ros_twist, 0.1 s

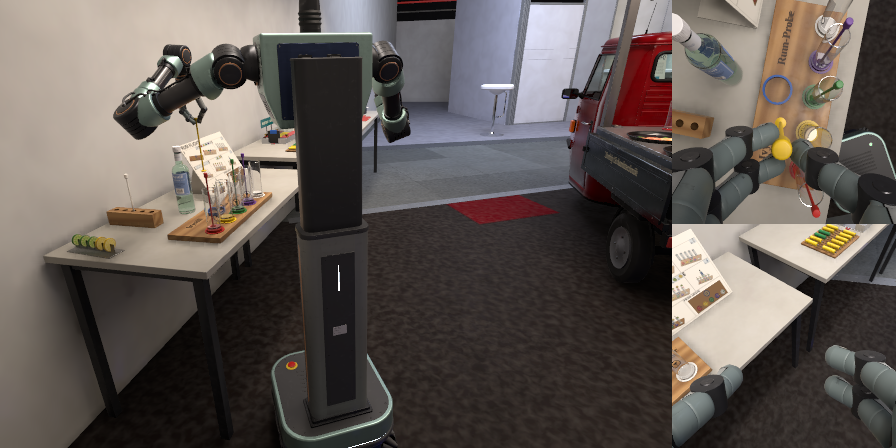R 580 -260 1297, 74 18 -64, 23 -97 0, 57, tips 0 -38 145, 12 37 146, -12 36 146. L 462 361 1230, 30 -11 -95, -36 -93 -1, 4, tips 0 12 146, 12 -12 148, -12 -6 146. Base. Camera -1189 306 1430, 89 -26 -38, -29 -96 -2

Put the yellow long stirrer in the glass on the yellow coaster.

right_twist: {linear: {x: 0.000, y: 0.000, z: 0.000}, angular: {x: 0.00, y: 0.00, z: 0.00}}
right_gripper: {position: 0.058}
right_thumb: {thumb_x: 0.000, thumb_y: 0.000, thumb_z: 0.000}
right_index: {index_x: 0.000, index_y: 0.000, index_z: 0.000}
right_middle: {middle_x: 0.000, middle_y: 0.000, middle_z: 0.000}
left_twist: {linear: {x: -0.123, y: -0.137, z: 0.016}, angular: {x: 0.03, y: -0.03, z: -0.19}}
left_gripper: {position: 0.000}
left_thumb: {thumb_x: 0.000, thumb_y: 0.000, thumb_z: 0.000}
left_index: {index_x: 0.000, index_y: 0.000, index_z: 0.000}
left_middle: {middle_x: 0.000, middle_y: 0.000, middle_z: 0.000}
cmd_vel: {linear: {x: 0.000, y: 0.000}, angular: {z: 0.00}}
